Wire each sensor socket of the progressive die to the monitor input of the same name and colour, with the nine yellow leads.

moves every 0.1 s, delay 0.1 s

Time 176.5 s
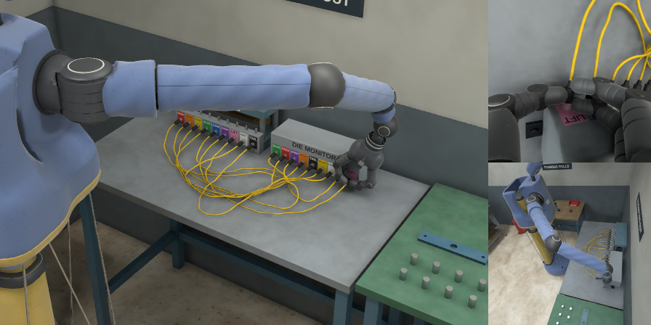C533 R584848750465592519420460545004t500485658i515511660m485513661e545715661

R500498503t500488501i500514500m500512499
R498497502t500487502i500516501m500513500
R497495502498501502500i500512501m500513500
R496494501t500497500i500505501m500511501
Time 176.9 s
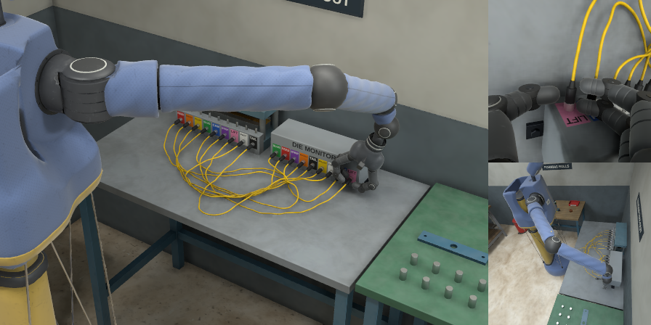C533 R584849750465591519420460544027t500474659i515524660m485522659e546715659

R498490499i500501500
R500485497i500499500m500505501
R500476495
R496466492498501500500m500501500
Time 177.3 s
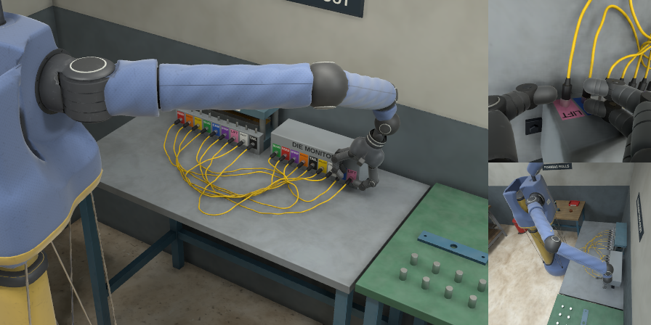C533 R584845750464591518420459545034t500472659i515527660m485531660e546714659

R488460484497501496500m500497500e502477476
R479460475495501492500m500496500e502477461
R470472465492502487500m500496500e501492450
R465487458490503484500m500497500
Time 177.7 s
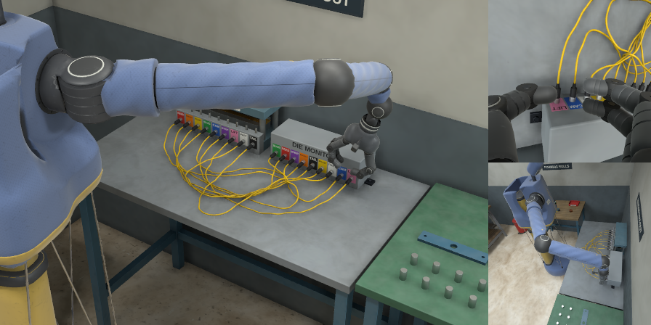C533 R576828738477596513418473550032t500472659i515526660m485528660e547704637

R466495459490503484500
R470498465491503485500
R479499476493502490500
R488499487496500495500
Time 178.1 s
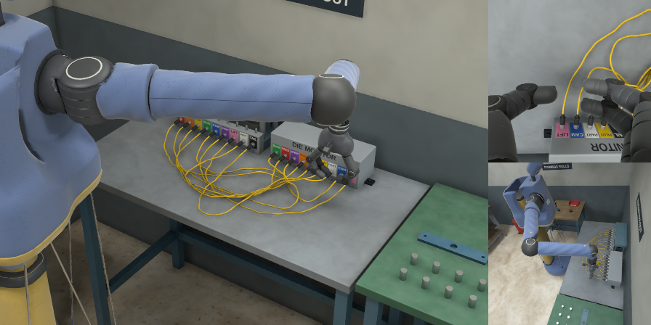C533 R565828724497600502417496555031t500472659i515526660m485526660e545705623

hold
R498499499499500500500
hold
R498498499
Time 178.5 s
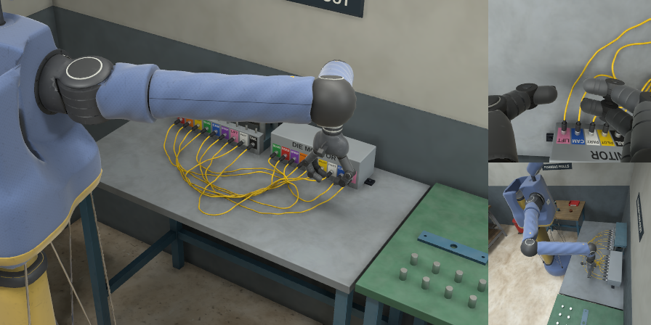C533 R564828722500600500417500555031t500472659i515526660m485526660e545705622

hold
hold
hold
hold
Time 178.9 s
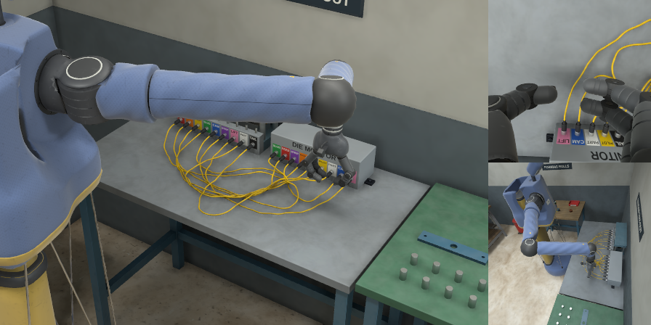C533 R564828722500600500417500555031t500472659i515526660m485526660e545705622

hold
hold
hold
hold
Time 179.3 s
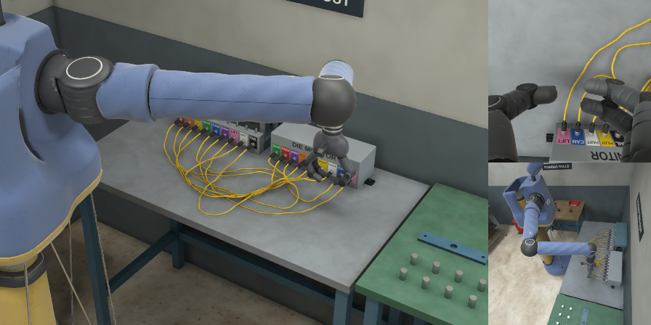C533 R564828722500600500417500555031t500472659i515526660m485526660e545705622

hold
hold
hold
hold
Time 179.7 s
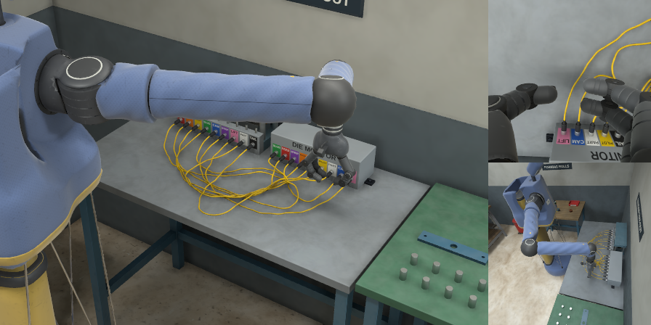C533 R564828722500600500417500555031t500472659i515526660m485526660e545705622

done
